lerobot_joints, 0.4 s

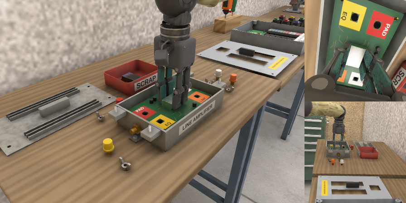R joints 125 48 62 110 -69 -82 -22, 684 -209 55, 0 0 -100, 98 -21 0, 31. Torso joints 453. Camera 466 253 352, 44 -73 -52, -86 -51 -1
{"j1.pos": 125.1, "j2.pos": 47.5, "j3.pos": 62.1, "j4.pos": 110.5, "j5.pos": -68.6, "j6.pos": -81.9, "j7.pos": -22.3, "grip.pos": 28, "t1.pos": 453.0}

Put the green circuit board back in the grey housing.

{"j1.pos": 125.0, "j2.pos": 47.5, "j3.pos": 62.0, "j4.pos": 110.4, "j5.pos": -68.6, "j6.pos": -81.7, "j7.pos": -22.5, "grip.pos": 41, "t1.pos": 452.9}
